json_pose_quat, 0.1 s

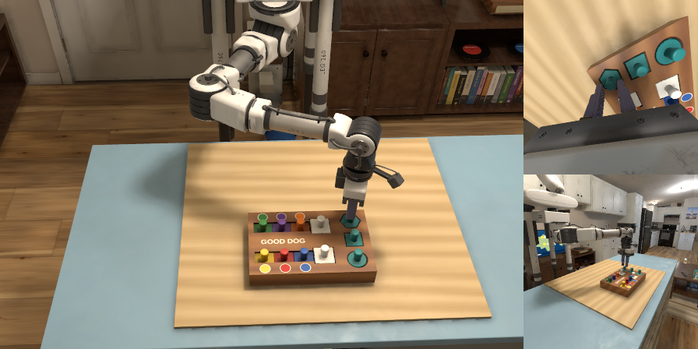R 725 161 94, 0 0 -100, 97 -25 0, 24. Base. Camera 1606 -74 1093, -71 2 -71, 3 100 0
{"arm": {"position": [0.725, 0.161, 0.094], "rotation": [0.002, -0.790, -0.613, 0.001], "gripper": 0.024}, "base": [0.000, 0.000, 0.000]}

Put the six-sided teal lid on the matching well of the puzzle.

{"arm": {"position": [0.714, 0.158, 0.132], "gripper": 0.064}}
